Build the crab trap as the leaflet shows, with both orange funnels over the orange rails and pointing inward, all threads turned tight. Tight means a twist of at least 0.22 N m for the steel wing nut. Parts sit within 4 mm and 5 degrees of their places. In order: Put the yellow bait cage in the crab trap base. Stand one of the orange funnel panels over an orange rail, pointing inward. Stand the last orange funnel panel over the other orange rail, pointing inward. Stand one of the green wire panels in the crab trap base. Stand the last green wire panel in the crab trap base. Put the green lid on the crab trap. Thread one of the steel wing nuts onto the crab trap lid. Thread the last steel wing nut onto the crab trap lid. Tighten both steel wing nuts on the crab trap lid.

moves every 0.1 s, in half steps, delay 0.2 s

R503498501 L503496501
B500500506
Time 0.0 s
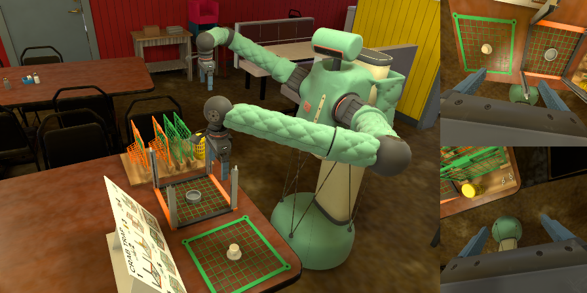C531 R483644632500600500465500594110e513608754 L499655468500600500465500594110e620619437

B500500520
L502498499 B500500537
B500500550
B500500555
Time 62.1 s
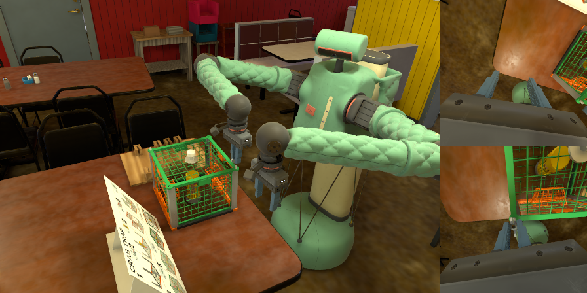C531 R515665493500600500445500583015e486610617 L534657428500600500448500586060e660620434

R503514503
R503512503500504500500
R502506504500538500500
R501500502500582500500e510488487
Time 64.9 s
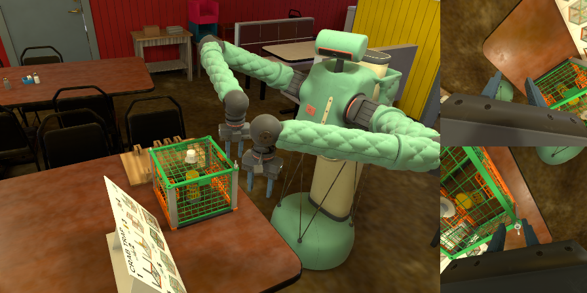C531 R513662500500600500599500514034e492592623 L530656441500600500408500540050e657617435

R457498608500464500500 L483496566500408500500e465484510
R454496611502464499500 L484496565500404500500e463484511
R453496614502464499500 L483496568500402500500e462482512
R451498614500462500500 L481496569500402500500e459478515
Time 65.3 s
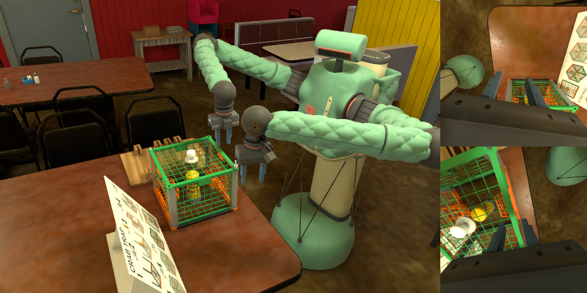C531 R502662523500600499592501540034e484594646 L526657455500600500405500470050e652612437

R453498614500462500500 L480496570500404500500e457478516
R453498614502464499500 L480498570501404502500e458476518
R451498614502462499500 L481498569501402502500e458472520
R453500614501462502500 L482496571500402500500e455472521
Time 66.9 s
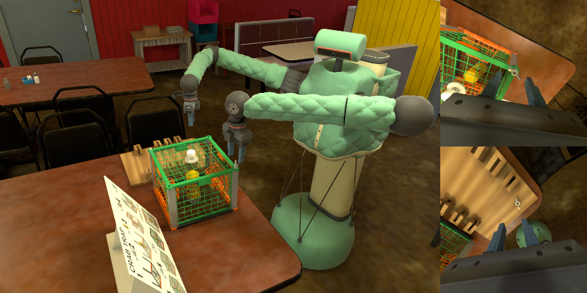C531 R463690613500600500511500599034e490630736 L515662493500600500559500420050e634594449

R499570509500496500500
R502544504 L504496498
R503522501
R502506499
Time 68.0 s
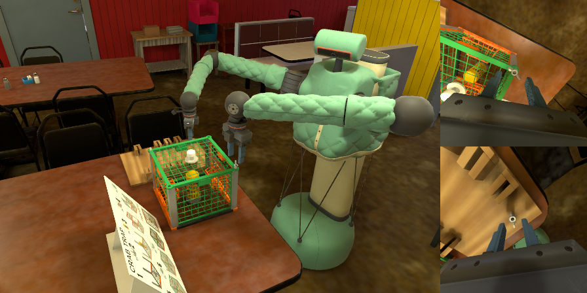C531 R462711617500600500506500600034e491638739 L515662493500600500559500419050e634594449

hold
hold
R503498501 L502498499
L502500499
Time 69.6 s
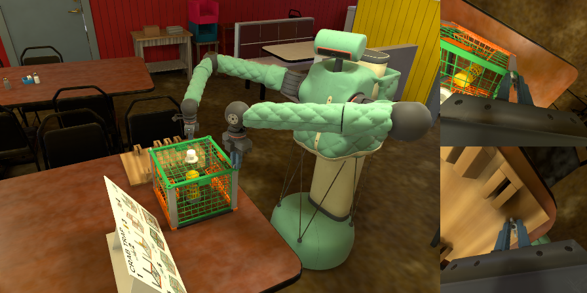C531 R462721616500600500506500600015e490641737 L515671493500600500563500423014e633597448

R502498499500500500500
R502496499 L502496499500504500500
R502482499e495490493 L502496499500538500500
R502464499e496484491 L502496499501580502500
R502432499e499480494 L504496498501604502500e487534490
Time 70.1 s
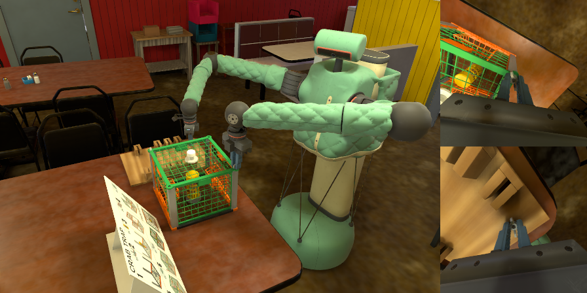C531 R462720616500600500506500600015e490641737 L515671493500600500560499420014e633597448

R501406497e499478494 L504496498500610500500
R500384489e496466484 L504496498500610500500
R497380482e491462473 L502496499502608499500
R492380471e484460463 L504496498500608500500
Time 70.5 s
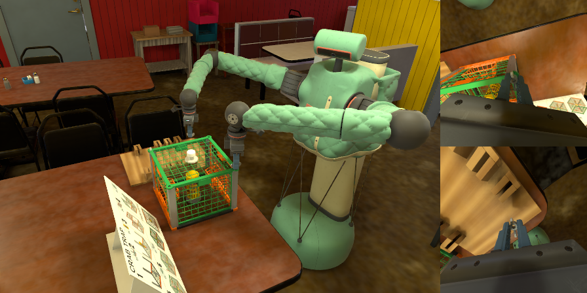C531 R461704616500600500506500600015e491637738 L515671493500600500487500401014e633602445

R489382459e480458452 L504496498500610500500
R485392444e473450431 L504496498500608500500
R479400431 L504496498500608500500
R473414416 L504496498500608500500e485528496
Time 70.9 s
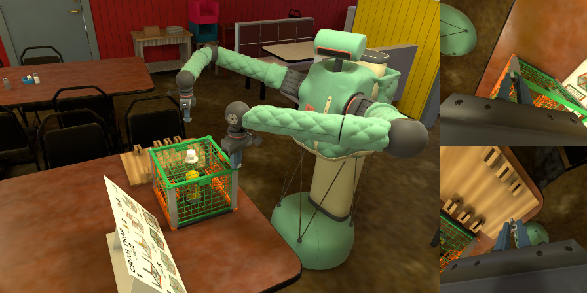C531 R459679608500600500506500600015e489628733 L515671493500600500418500442014e632608443

R468434405 L504496498500608500500
R466450395 L504496498500610500500e486524497
R464466389 L504496498500610500500
R462480386e472482373 L502496499500608500500
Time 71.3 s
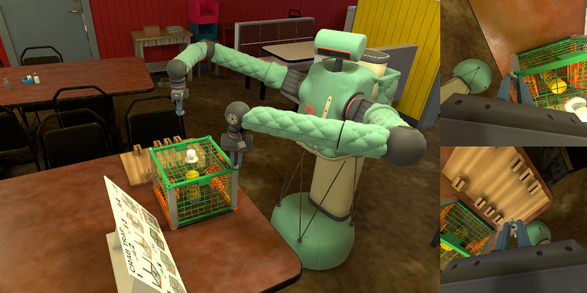C531 R452662589500600500506500600015e483617714 L515671493500600500402500521014e632614442

R461490384e477486369 L502496499500608500500e486524497
R461496384e482492366 L502496499500610500500
R461498384e486502365 L502496499500612500500
R461500384e491508362 L504496498500608500500
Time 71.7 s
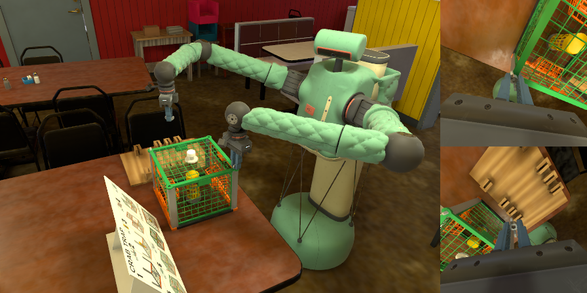C531 R443659564501600500506499600015e478612689 L515671493500600500449500586014e631618441

R461498384e498510357 L502496499500606500500
R464500389e505514359 L502496499500574500500
R465502398e510518365
R474510429e508522397
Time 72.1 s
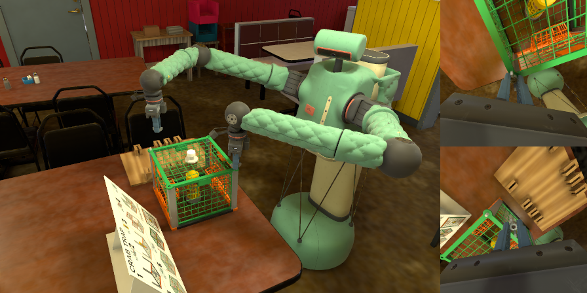C531 R434659538501600501506499600015e476611662 L515671493500600500525500597014e630622440

R485522461 L502496499498500501500
R493520488
R498510501
R502504504
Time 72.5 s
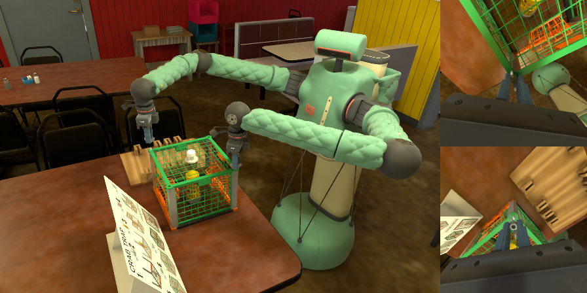C531 R429662524500600501506499600015e478613643 L515671493500600500530500595014e630622440

hold
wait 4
R502498504
hold
hold
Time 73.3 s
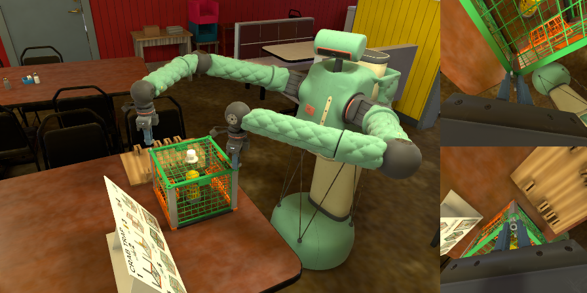C531 R429664524500600500506500600015e477614643 L515671493500600500530500595014e630622440

R503496503
hold
hold
R503506501
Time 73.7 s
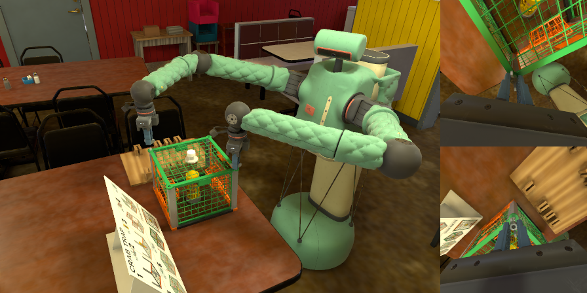C531 R429664525500600500506500600015e477614643 L515671493500600500530500595014e630622440

R503518501
R503522501
R503516501
R503512503
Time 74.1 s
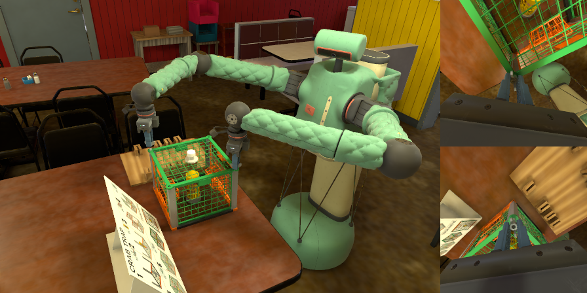C531 R429667525500600500506500600015e477615643 L515671493500600500530500595014e630622440

R503512503498504501500
R503508501500538500500
R503500501499582498500e504500474
R503496501500606500500
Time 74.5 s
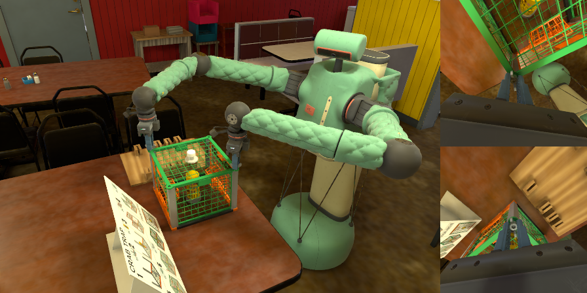C531 R429670525499600500511500599015e476617644 L515671493500600500530500595014e630622440

R501496502500612500500
R500496500500610500500
R500496500500610500500e507496475
R500496500500610500500
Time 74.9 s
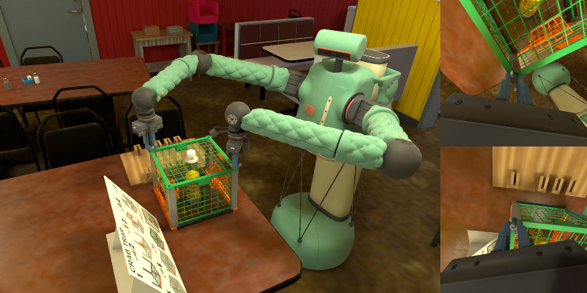C531 R429670525500600500578500563015e477614643 L515671493500600500530500595014e630622440

R500496500500612500500
R500496500500610500500e509492475
R498496501501612502500
R498496501501610502500
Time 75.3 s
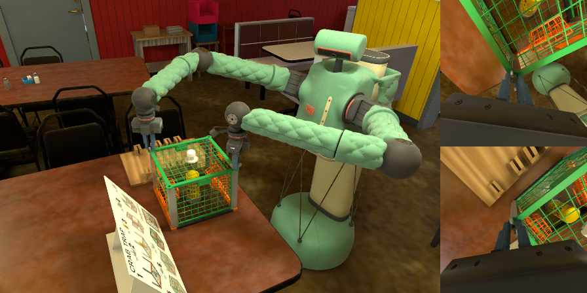C531 R429671525501600500599499484015e478611643 L515671493500600500530500595014e630622440

R498496501500610500500
R499496503501610502500e509492475
R499496503501612502500
R499496503501612502500
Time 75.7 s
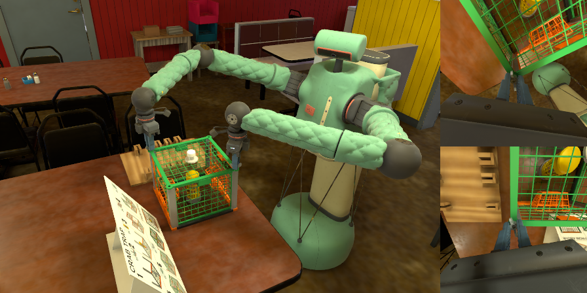C531 R429671525501600500554500416015e480606642 L515671493500600500530500595014e630623440

R499496503501610502500e510490472
R499496503501610502500
R499496503501610502500
R500496504500614500500e513486469
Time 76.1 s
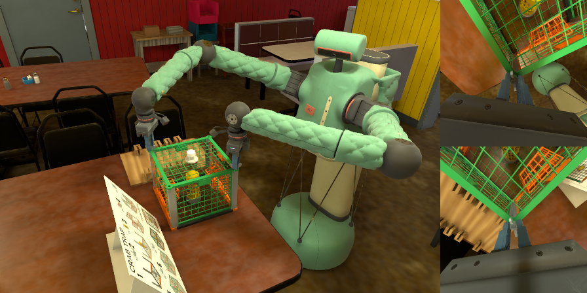C531 R429671525501600500474500404015e482601640 L515671493500600500530500595014e630623440

R500496504500608500500
R500496504501612502500
R502496504503612501500
R502496504502610499500
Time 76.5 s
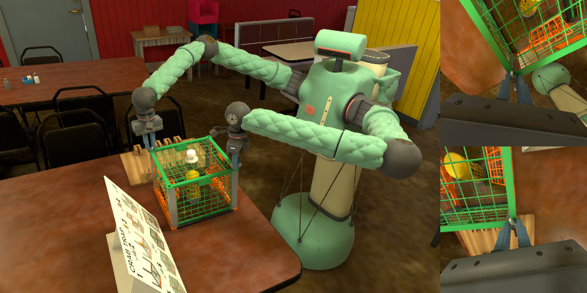C531 R429671525501600499410500456015e485595639 L515671493500600500530500595014e630622440

R502494504500576500500
R502494504500532500500
hold
hold
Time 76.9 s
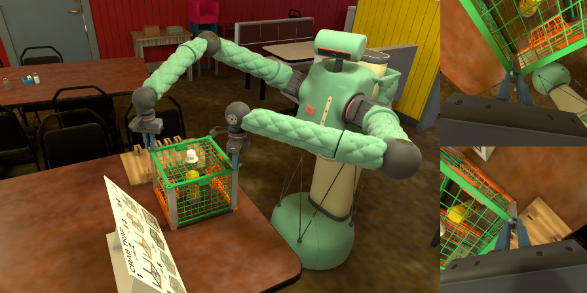C531 R429671525500600500402500521015e488590636 L515671493500600500530500595014e630622440

R502494504500498500535 L502496499500498500536
hold
hold
R501496502 L503496501
R501498502
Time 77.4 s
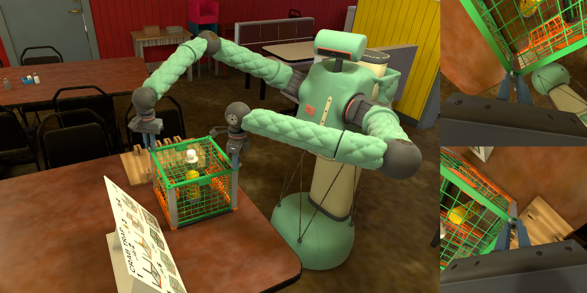C531 R429671525500600500402500521024e489590636 L515671493500600501530499595021e631623440

hold
R502498504500486500500 L500498504500486500500
R502496504500446500500 L502496504500446500500
R501498502500408500500 L502496504498408501500e490488507
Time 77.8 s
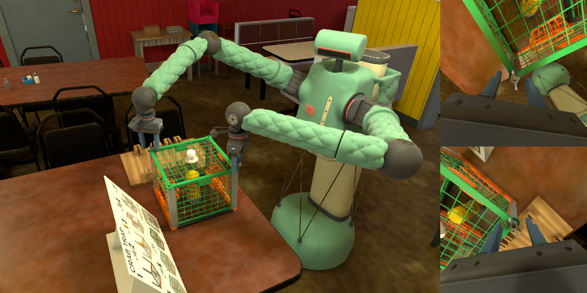C531 R429670525500600500402500521050e489590636 L516671492500600500530500595050e631622440

R501498502500394500500e470566495 L500496504498394501500
R500496504498390501500 L499498503500390500500
R499498507498392501500 L501498502500392500500e490490507
R502498504501390502500 L503498501500390500500
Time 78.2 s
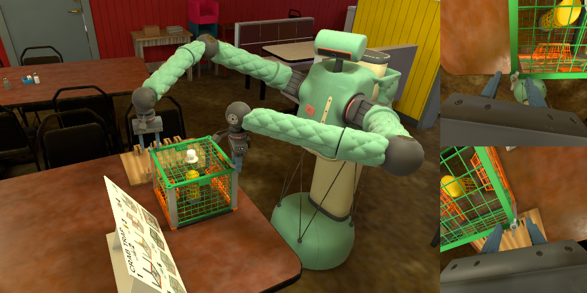C531 R430670524500600500407501463050e485596639 L516671493500600500472500596050e631619440

R503496501501390502500 L503494503500390500500e490486507
R503496501500390500500 L503496501500388500500
R501498502500390500500 L501498502500390500500e490488507
R501500502500390500500 L499498503500390500500
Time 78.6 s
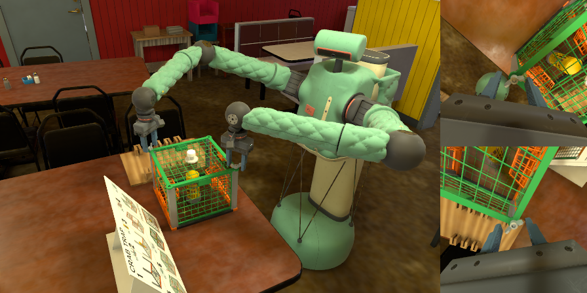C531 R429670525500600500464500407050e482602641 L516671493500600500410500544050e632615441

R502498504500392500500 L501496502500392500500e491484508
R502496504498390501500 L502496504500390500500
R503496503500392500500e495530483 L502494504498392501500e489482509
R501498502500390500500 L501498502500390500500
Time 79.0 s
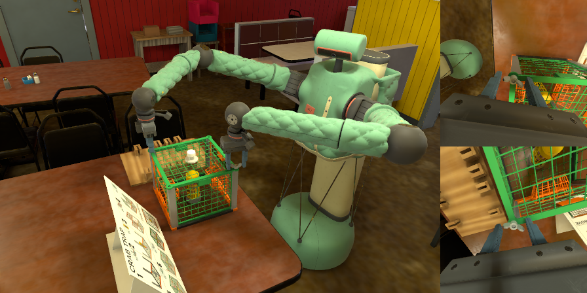C531 R429671525500600501545501411050e479608642 L516671492501600500407501463050e632610443

R502496499500390500500 L501496502500390500500e489480511
R501498502500392500500 L501498502500392500500
R502498504500392500500 L502496504498392501500
R502496504498392501500e497526482 L502498504500392500500e487480510
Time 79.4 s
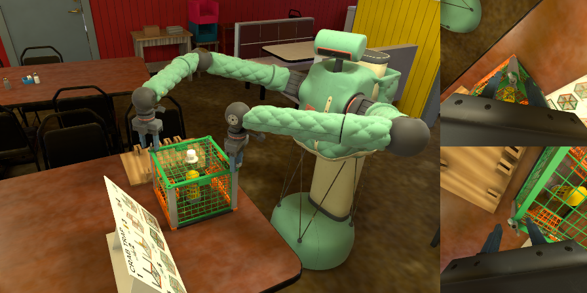C531 R429670525500600501596500473050e478612643 L516671492500600500465501406050e633605444

R501496502500392500500 L501496502500392500500
R501496502500392500500 L501494502500392500500e487476514
R501500502500390500500 L503496501500390500500
R501498502500392500500 L501498502500392500500
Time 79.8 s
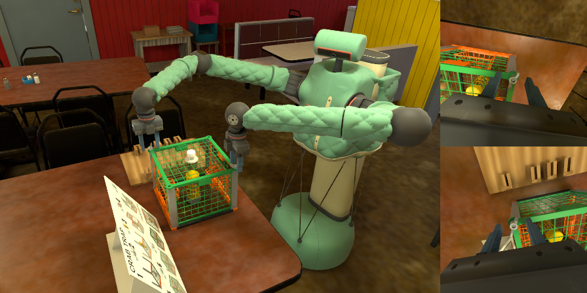C531 R429670525500600500585500553050e477615644 L516671493500600500545500411050e633599447

R501498502500390500500e498524481 L501498502500390500500e484474520
R501496502500390500500 L502496504499390498500
R502496504500392500500 L502494504499392498500
R503498503500392500500 L501496502500392500500
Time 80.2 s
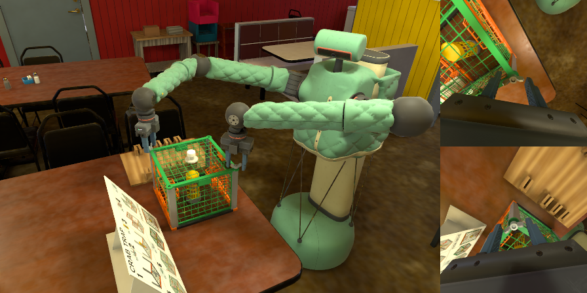C531 R429671525500600500518500598050e476618644 L516671492500600501596500474050e633592450

R503498501500396500460e500520480 L501498502498396501460e482470523
R503498501500430500460 L503498501498432501460
R501496502500474500460 L503496501500474500460
R501496502500496500471 L503496501500496500490
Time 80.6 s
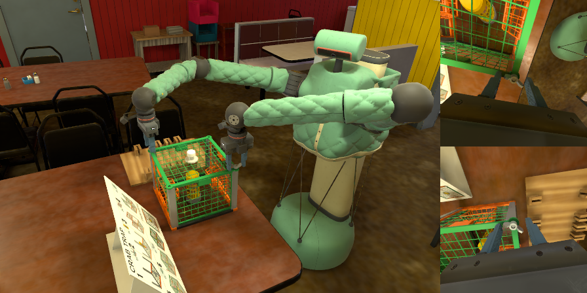C531 R429671525500600500441500581050e475621644 L516671493500600500586500551050e633584455

L501496502500500500493
L501496502500500500478
hold
hold
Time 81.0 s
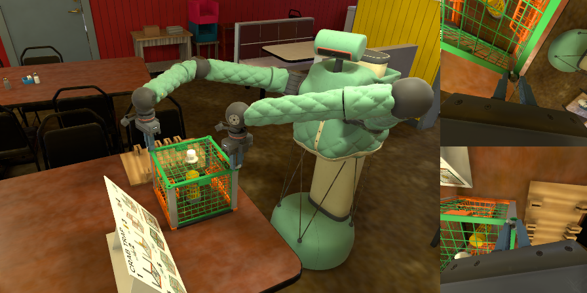C531 R429671525500600500432500573014e475621644 L516671492500600500579500561023e633583455

R501496502500506500500 L501498502500506500500
R501496502500542500500 L501498502500542500500
R501496502500586500500 L501498502500586500500
R501496502500606500500 L502498504500606500500e485544480
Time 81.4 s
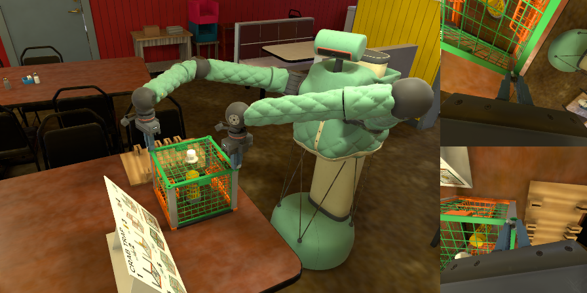C531 R429671525500600500433500574014e475621644 L516671492500600500580500560014e633583455

R501496502500610500500 L502498504500610500500
R501496502501610502500e507494480 L502498504500610500500
R501496502501614502500 L503498503500612500500
R501496502500612500500 L503498503500612500500e485542485
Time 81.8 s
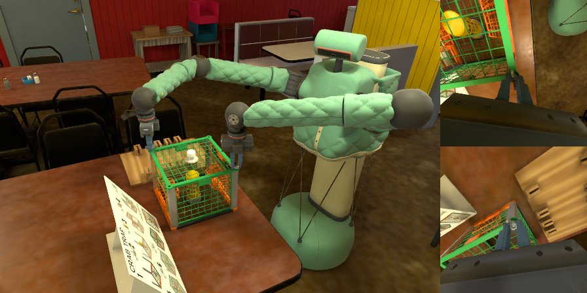C531 R429671525500600500497500600014e475620644 L515671492500600500600500493014e633590451

R499496503500610500500 L503498503502610499500
R499496503500612500500e507496480 L503498503502610499500
R499496503501610502500 L505496502500610500500e485538489
R501496502501608502500 L505496502500610500500
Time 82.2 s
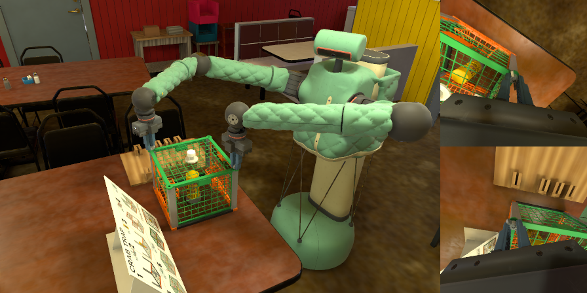C531 R429671525500600500573500568014e476617644 L515671493500600500561500420014e633598447

R501496502500610500500 L507496501499608498500e485534491
R501496502500612500500 L506496499499610498500
R499496503501612502500e507492475 L506496499499610498500e483534492
R499496503501610502500 L506496499499610498500
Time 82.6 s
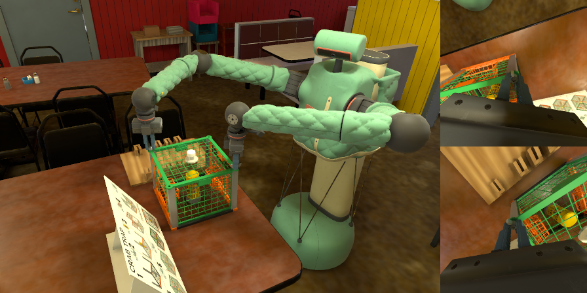C531 R429671525501600500600499493014e477613643 L515671493499600500482500402014e633604445

R499496503501610502500 L506496499499612498500e484532494
R499496503501610502500 L506496498499608498500
R501496502501610502500e510492472 L506496498499608498500e485528496
R501496502500612500500 L504496498500610500500
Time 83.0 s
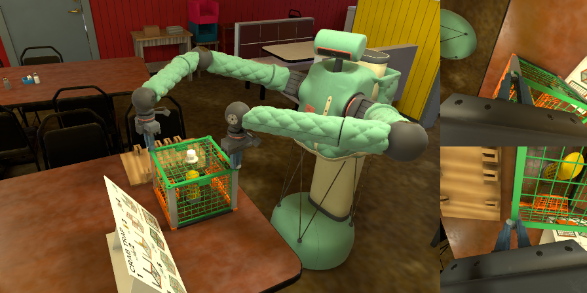C531 R429671525501600500561500421014e479609643 L515671493500600500414500448014e632610443

R501496502500610500500 L503496497500610500500e486526497
R501496502502608499500 L503496497500608500500
R501496502502610499500e510490467 L503496497498612501500
R501496502500610500500 L502496499498610501500
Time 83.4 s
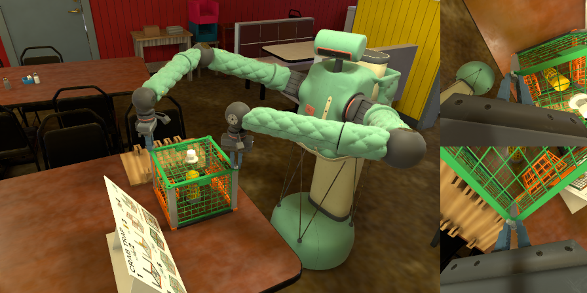C531 R429671525500600500483500401014e481604642 L516671493500600500404500527014e632615442

R501496502501608502500 L502496499498608501500e486526497
R499496503500608500500 L500496500500610500500
R501496502500608500500 L500496500500610500500e487522499
R501496502500610500500 L500496500500610500500
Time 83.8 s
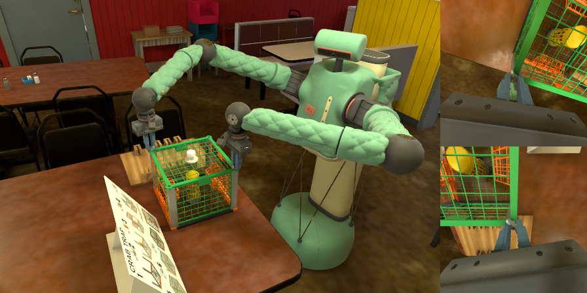C531 R429671525500600500415500447014e483599640 L516671493500600500456500590014e631619440

R501494502500580500500 L501496502500580500500
R501494502500538500500 L501496502500538500500
hold
hold
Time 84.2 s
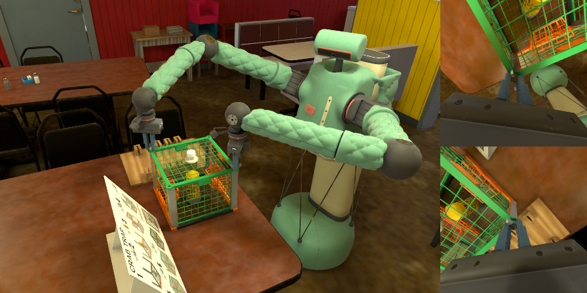C531 R429671525500600500402500518014e486594638 L516671493500600500530500596014e630623440

R501494502500498500536 L501496502500498500536
hold
hold
hold
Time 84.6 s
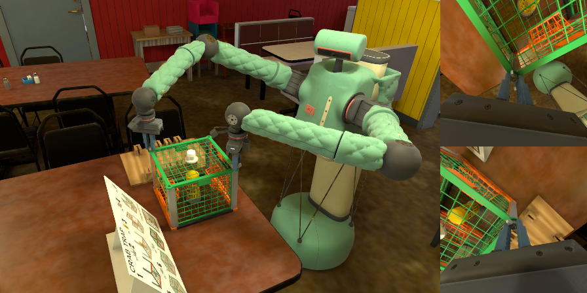C531 R429671525500600500402500522014e486594638 L516671493500600500533500594014e630623440

hold
hold
R500498504500490500500 L502496504498490501500
R502498504500450500500e492526482 L502496504498450501500e491494504
